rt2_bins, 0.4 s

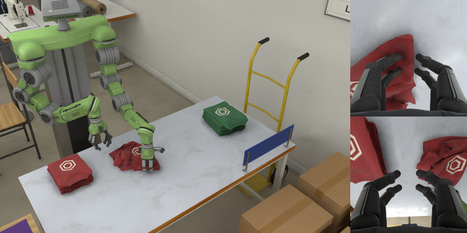R 364 -24 155, 11 2 -99, 1 100 2, 32, tips 19 -24 146, 18 24 146, -18 24 147, -18 -24 147. L 533 160 20, 0 1 -100, 76 -65 0, 28, tips 19 22 146, 18 -21 146, -18 -22 147, -18 22 147. Base. Camera 1750 -541 1322, -67 48 -57, 59 81 -1

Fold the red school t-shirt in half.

0 128 128 128 128 128 128 190 128 128 128 128 128 128 128 128 128 128 128 128 127 128 126 128 128 128 207 128 124 127 128 131 128 128 132 128 128 124 128 128 128 128
